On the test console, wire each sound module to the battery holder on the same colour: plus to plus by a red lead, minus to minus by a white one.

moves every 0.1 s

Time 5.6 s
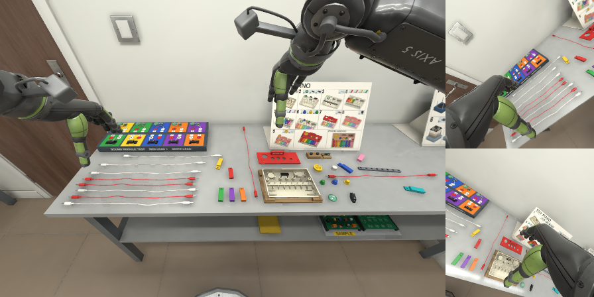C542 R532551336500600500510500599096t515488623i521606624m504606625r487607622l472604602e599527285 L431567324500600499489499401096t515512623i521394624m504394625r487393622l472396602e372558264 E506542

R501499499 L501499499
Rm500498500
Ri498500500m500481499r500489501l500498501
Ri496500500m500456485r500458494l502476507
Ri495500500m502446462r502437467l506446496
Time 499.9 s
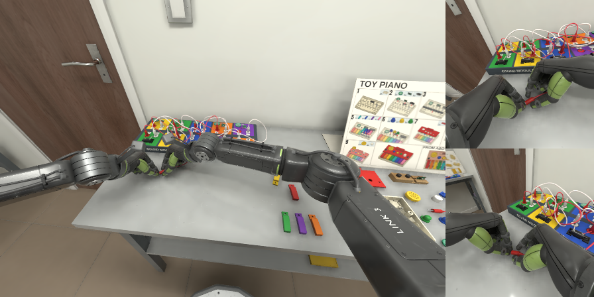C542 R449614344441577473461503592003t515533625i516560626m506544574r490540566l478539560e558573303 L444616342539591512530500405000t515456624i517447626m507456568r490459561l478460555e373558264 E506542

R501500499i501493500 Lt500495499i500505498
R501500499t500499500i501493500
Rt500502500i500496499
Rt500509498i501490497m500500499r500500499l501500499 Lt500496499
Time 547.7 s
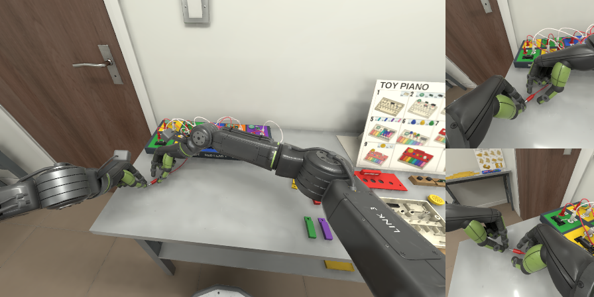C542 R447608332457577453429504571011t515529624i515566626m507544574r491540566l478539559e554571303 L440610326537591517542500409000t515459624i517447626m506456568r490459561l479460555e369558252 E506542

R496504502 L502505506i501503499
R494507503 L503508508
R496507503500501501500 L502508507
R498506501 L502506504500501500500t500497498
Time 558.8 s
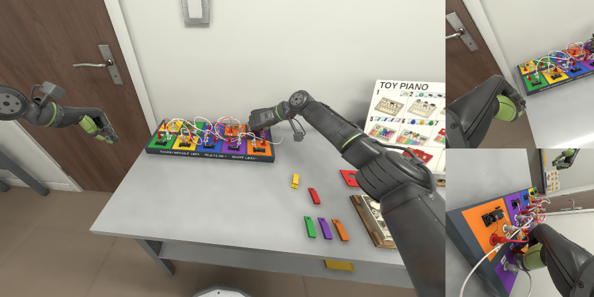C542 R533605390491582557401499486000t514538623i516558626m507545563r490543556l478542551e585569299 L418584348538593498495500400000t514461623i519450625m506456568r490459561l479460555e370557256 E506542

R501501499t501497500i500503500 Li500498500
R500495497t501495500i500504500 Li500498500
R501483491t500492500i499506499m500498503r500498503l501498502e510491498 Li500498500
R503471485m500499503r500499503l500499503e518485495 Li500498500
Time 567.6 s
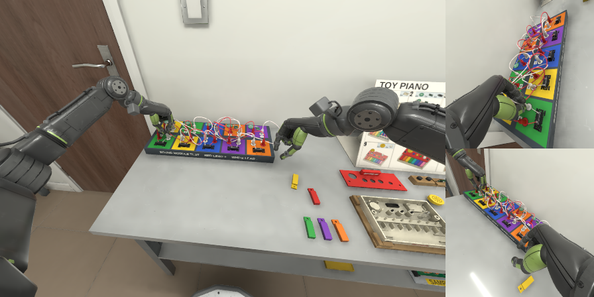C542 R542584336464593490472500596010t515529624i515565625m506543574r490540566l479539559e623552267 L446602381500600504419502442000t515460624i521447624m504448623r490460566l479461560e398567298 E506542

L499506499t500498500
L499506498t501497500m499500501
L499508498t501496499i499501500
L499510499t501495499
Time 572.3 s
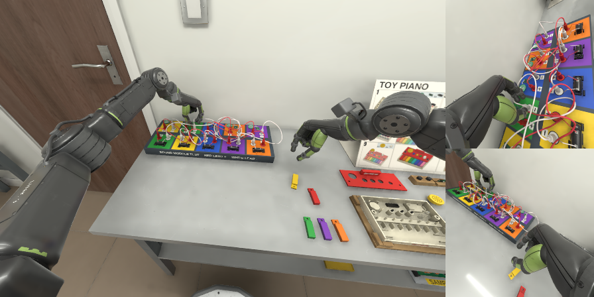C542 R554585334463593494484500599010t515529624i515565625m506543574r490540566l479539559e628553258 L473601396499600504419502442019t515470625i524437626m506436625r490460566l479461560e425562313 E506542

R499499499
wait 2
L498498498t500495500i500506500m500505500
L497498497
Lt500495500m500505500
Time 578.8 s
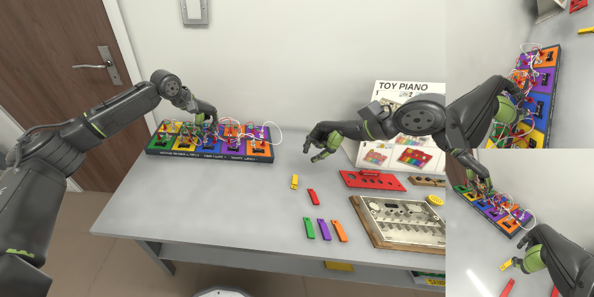C542 R564585334463593491475500597010t515529624i515565625m506543574r490540566l479539559e630554252 L488596373499600504419502441019t515470625i523437626m506436625r491460566l479461559e413563308 E506542

R510499498500497500500 L491515510
R510499498 L491509510
R506499498500499500500 L494505506
hold
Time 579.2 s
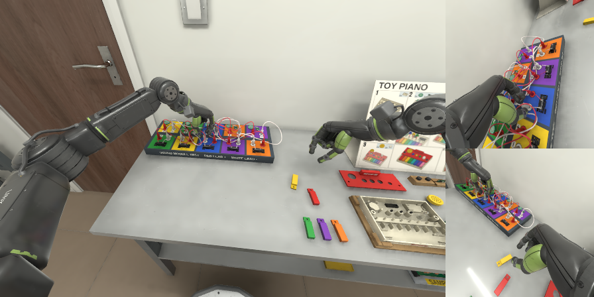C542 R568585333464593490473500596010t515529624i515565625m506543574r490540566l479539559e631555250 L485601377500600504419502441019t515470625i523437626m506436625r491460566l479461559e413565308 E506542

hold
L499499500
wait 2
Lt500498500i500502500m500501501
L499499500t500494500i500506500m500504501
L499499501m500505500
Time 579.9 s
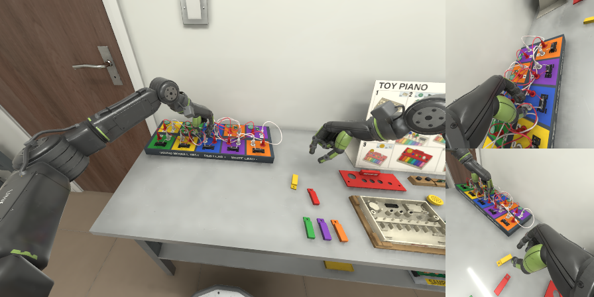C542 R568585333464593490473500596010t515529624i515565625m506543574r490540566l479539559e631555250 L484601378499600504419502442012t515467625i523440626m506439626r491460566l479461559e413565308 E506542

Lt500497499i500502499m500502499
Lt501492497i500504498m500504498r500500499l500500499
Lt500497499i500503499m500502499r499500500l500500501
Lt501492498i499505499m500504499r499499498l500500499
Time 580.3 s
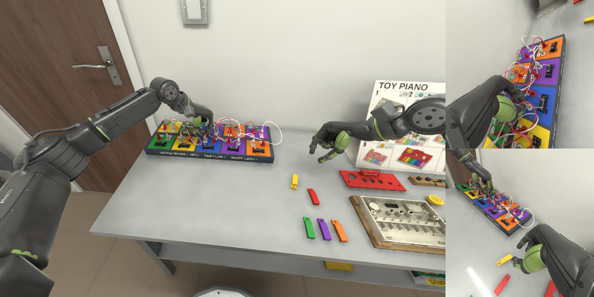C542 R568585333464593490473500596010t515529624i515565625m506543574r490540566l479539559e631555250 L485601378499600504419502442002t515461623i523445624m506443624r490460565l479461559e413565308 E506542

Lt500494498i499505499m499504499r500500497l500500497
Lt499499501i498503500m499504500
Lt499498501
Lt499497501m499503499
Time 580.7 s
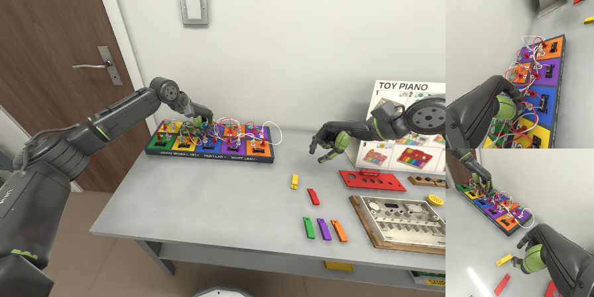C542 R568585333464593490473500596010t515529624i515565625m506543574r490540566l479539559e631555250 L485601378500600504419502441000t515458624i521447625m505446625r490460562l479461556e413565308 E506542

Lt499497501m499502499
Lt499499501
Lt499500500
Lt499504500
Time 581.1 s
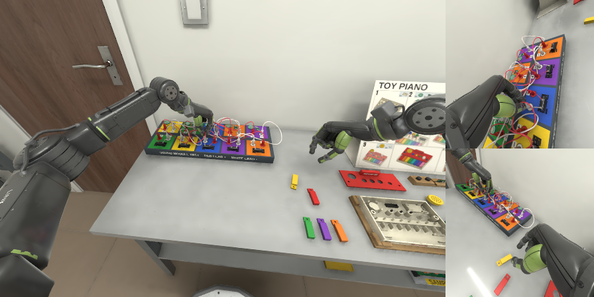C542 R568585333464593490473500596010t515529624i515565625m506543574r490540566l479539559e631555250 L485601378499600504419502442000t515458625i521447625m504446624r490460562l479461556e413565308 E506542

Lt499503499
hold
Lt499502499
Lt499499498
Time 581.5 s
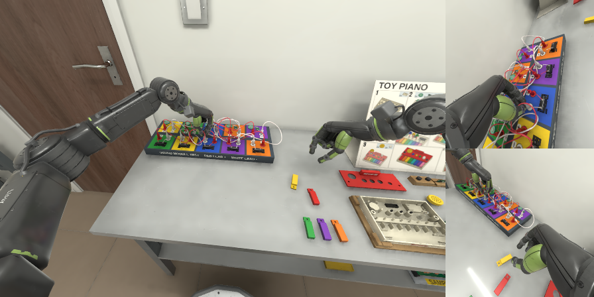C542 R568585333464593490473500596010t515529624i515565625m506543574r490540566l479539559e631555250 L485602378499600504419502441000t514462624i521448624m505447624r490460562l479461556e413565308 E506542

Lt500496498
Lt500494498
L499500499t501493499
L499502499t500496501
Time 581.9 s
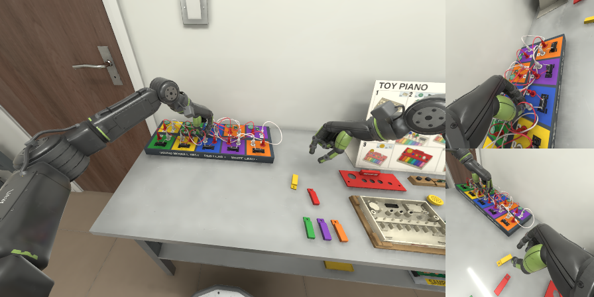C542 R568585333464593490472500596010t515529624i515565625m506543574r490540566l479539559e631555250 L484602378499600504419502441000t514459623i521448625m504446624r490460562l479461556e413566308 E506542

L499504499t501496501
L499506499m500502499
L499508499m499504499
L498509499t500497498m499505499
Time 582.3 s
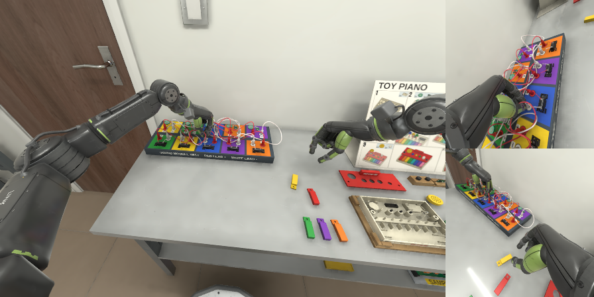C542 R568585333464593490473500596010t515529624i515565625m506543574r490540566l479539559e631555250 L485603378500600505419503442000t515459625i521447625m504448623r490460562l479461556e413566308 E506542

L498510499t500499498
L498512499t499502498m501503500
L498514498t499499498
hold
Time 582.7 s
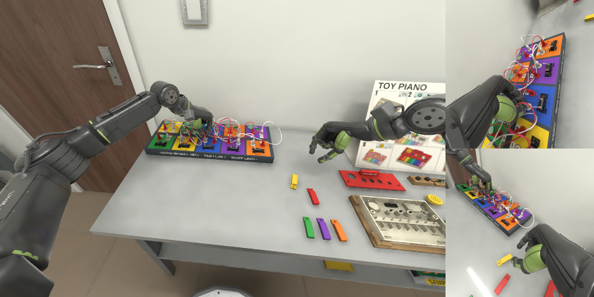C542 R568585333463593490473500596010t515529624i515565625m506543574r490540566l479539559e631555251 L485603378500600506419503442000t515462623i521448624m504452621r490460562l479461556e413567308 E506542

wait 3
L499513498
hold
L500514498
L501514498
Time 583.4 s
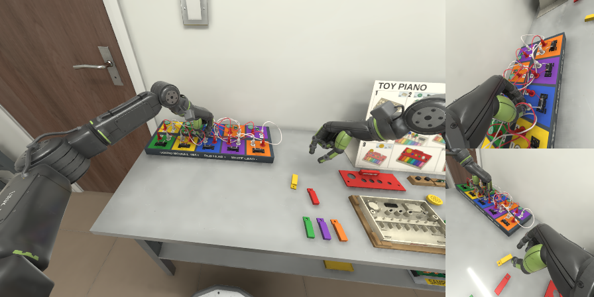C542 R568585333464593490473500596010t515529624i515565625m506543574r490540566l479539559e631555251 L485604378500600506419503441000t516463623i521448624m504453621r490460562l479461556e413567309 E506542

L501514498
L501514498t499496501m500493504
hold
hold
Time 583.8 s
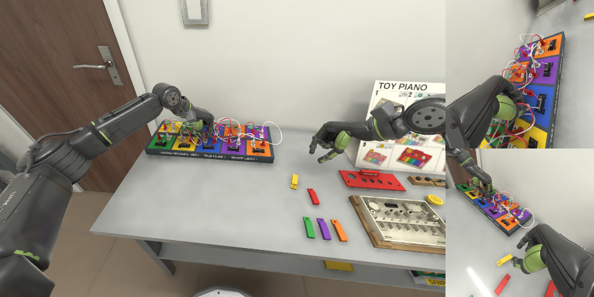C542 R568585333464593490473500596010t515529624i515565625m506543574r490540566l479539559e631555251 L485605378500600505419503441000t516461625i521448624m505451621r490460562l479461556e414568309 E506542

Lm500493504
hold
L501510499m499493504
Lt499507500i502491501m501489504r500500502l500500502
L500508499t499513499i503487501m502481504
L500505499t499514499m503479505r500500502
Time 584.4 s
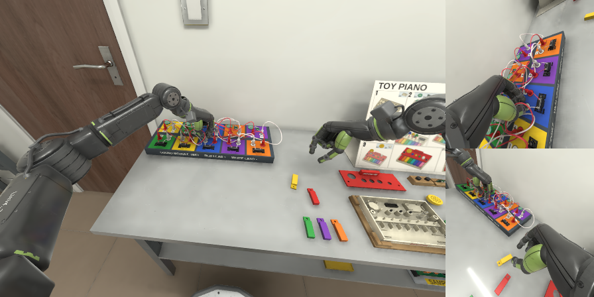C542 R568585333464593490473500596010t515529624i515565625m506543574r490540566l479539559e631555251 L485605378500600505419502441007t516466624i523441625m505448620r490460564l478461558e414568308 E506542

L500501499i501492500m503477506r500500502l501500502
L500496499t500501500m503485503
L499487499t500497501
L499480498m500499501
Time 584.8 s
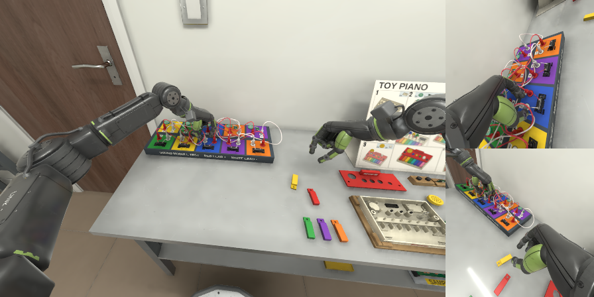C542 R568585333464593490472500596010t515529624i515565625m506543574r490540566l479539559e631555250 L485604377499600504419502442029t515473624i524433625m509425626r490460566l479461560e413567308 E506542

L499473498i500501500m498507499
L500468498i500502500m498510499e501483502
L500464498m498508499e503481503
Re499500501 L499465497e503482502
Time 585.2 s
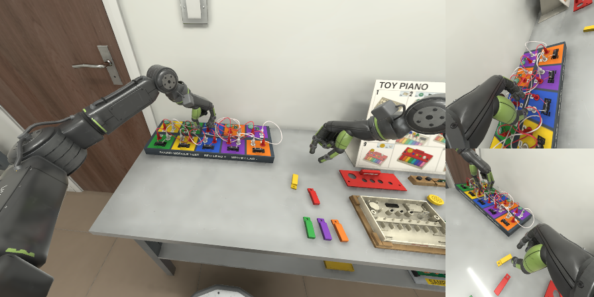C542 R568585333464593490473500596010t515529624i515565625m506543574r490540566l479539559e631555250 L485591377499600504419502441022t515471625i524435625m507433626r490460566l479461560e414560309 E506542

L499477498
L499492499m500501500
hold
hold
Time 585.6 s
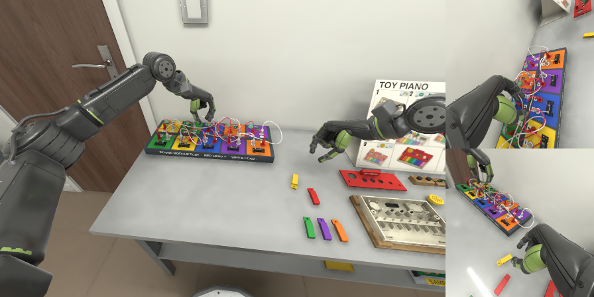C542 R568584333464593490473500596010t515529624i515565625m506543574r490540566l479539559e631554250 L485585377499600504419502441021t515471625i524435625m506435626r490460566l479461560e414557309 E506542

L507498497500492500500t500494500i500504500m500505500
L515497495499484499500
L520497495499481499500t500494500i500504500m500506500
L520498495498481499500t500495500i500504501m500506500
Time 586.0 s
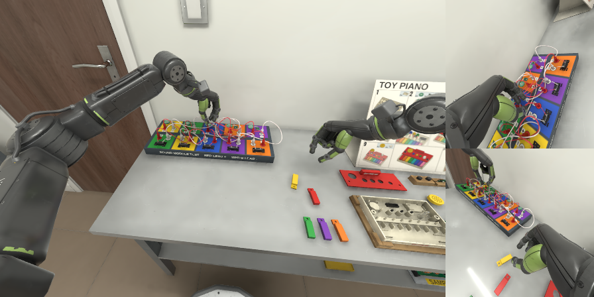C542 R568585333464593490473500596010t515529624i515565625m506543574r490540566l479539559e631554250 L492585375500600503434502425010t515465625i524439625m506441626r490460566l479461560e416556310 E506542

L519498495498482500500t500495500i500504501m500506500
L518499495499482500500t500495500i500506500m500506500
L517504495499481499500t500494499i500508499m500505499
L516510496499482499500t500497499i500503499m500501499
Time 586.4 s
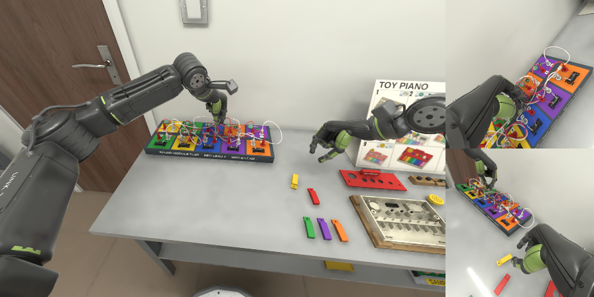C542 R568585333464593490473500596010t515529624i515565625m506543574r490540566l479539559e631554250 L499586373500600500457500410000t515459624i524447626m506448625r490460566l479461560e422554312 E506542

L511518497499488500500t500495499i499503499m500502499r500499499l500500499
L505525498500494500500t500495499m500502499r500500498l500500498
L500527499500498500500t500496499r500500497l500500497
L499527500r500500497e498512499
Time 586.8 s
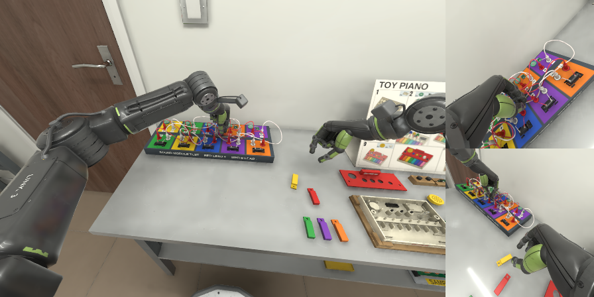C542 R568585333464593490473500596010t515529624i515565625m506543574r490540566l479539559e631554250 L502596373500600500464500407000t515457624i523447625m506448625r490460563l479461557e425558313 E506542

L499526499l500499498e498510499
L499524499r499499498
L499517499l500499499
L499510500
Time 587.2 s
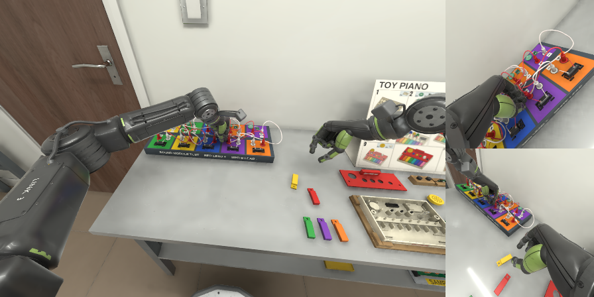C542 R568585333464593490472500596010t515529624i515565625m506543574r490540566l479539559e631554250 L502605373500600500464500407000t515457624i523447625m506448625r490459561l478460555e425562313 E506542

L499506500
L499505500
L500503502
L501501504
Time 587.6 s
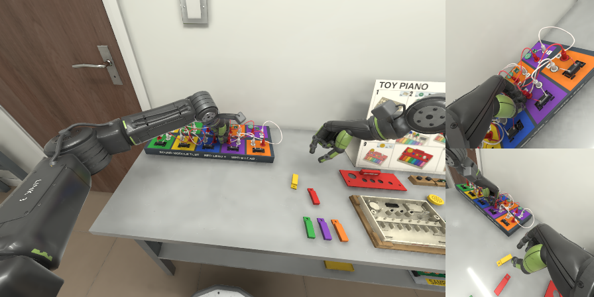C542 R568585333464593490473500596010t515529624i515565625m506543574r490540566l479539559e631554250 L502608374500600500464500407000t515457624i523447625m506448625r490459561l478460555e425564313 E506542

L501499505
L500498506
L500498506
L500499506
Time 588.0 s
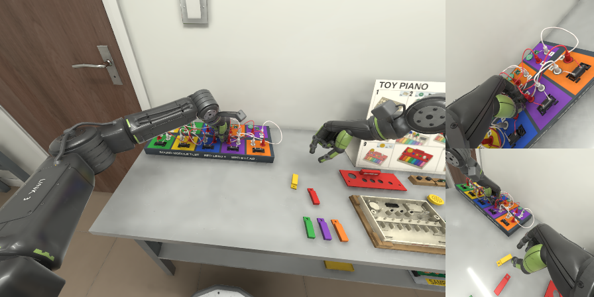C542 R568585333464593490473500596010t515529624i515565625m506543574r490540566l479539559e631554250 L503608376500600500464500407000t515457624i523447625m506448625r490459561l478460555e427564313 E506542

L502499506
L502498506
L502498505
L502497505
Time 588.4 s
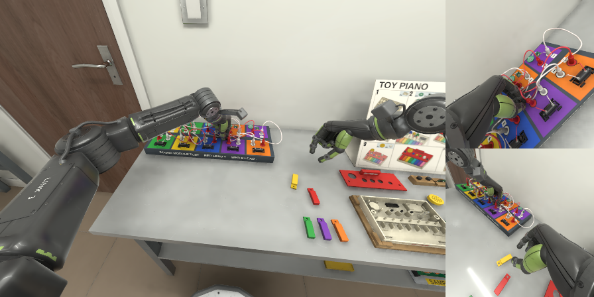C542 R568585333464593490473500596010t515529624i515565625m506543574r490540566l479539559e631554250 L504608379500600500464500407000t515457624i523447625m506448625r490459561l478460555e429564314 E506542

L502489503
L500479501
L500473499500501500500
L501472496500503500500
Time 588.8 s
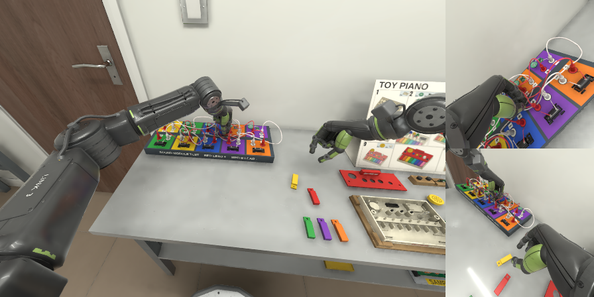C542 R568585333464593490472500596010t515529624i515565625m506543574r490540566l479539559e631554250 L505599380500600500463500407000t515457624i523447625m506448625r490459561l478460555e431560314 E506542

L505472492501509500500e499485501
L508474487501515500500
L510478484501518500500
L510481483501519501500
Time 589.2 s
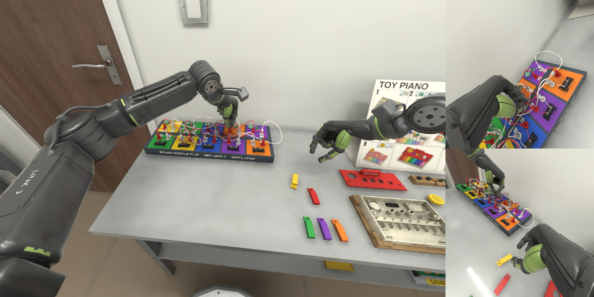C542 R568584333463593490473500596010t515529624i515565625m506543574r490540566l479539559e631554250 L508589374499600501444501417000t515457624i523447625m506448625r490459561l478460555e430555314 E506542

L511483484502519501500
L511483484502519500500
L511483483501519500500
L510483485501517500500
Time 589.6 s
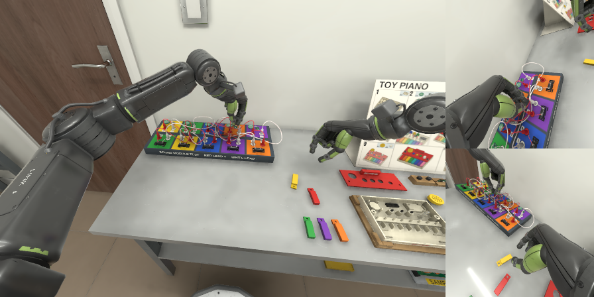C542 R568584333464593490473500596010t515529624i515565625m506543574r490540566l479539559e631554250 L514582368499600504423502436000t515457624i523447625m506448625r490459561l478460555e430554314 E506542

L506489490500511500500
hold
hold
hold
hold
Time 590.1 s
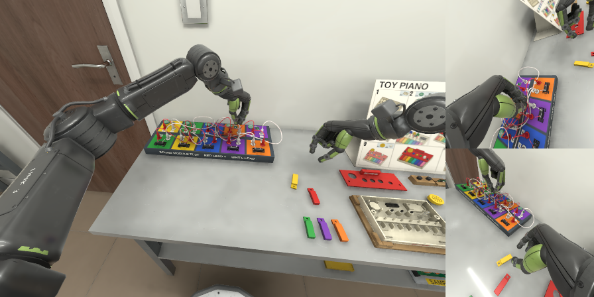C542 R568584333464593490473500596010t515529624i515565625m506543574r490540566l479539559e631554250 L515581366500600504419502441000t515457624i523447625m506448625r490459561l478460555e431553314 E506542

R506499498 L497513503
R512499498500501499500 L494526506t500501500i500498500m500499500r500500501l501501501
R515499498500502499500 L493533507t500508500i500493500m500493500r500500502l501501503e495516499
R514498498500502500500 L493531507t500512500i501490500m500489500r501501503l501502503e496514499
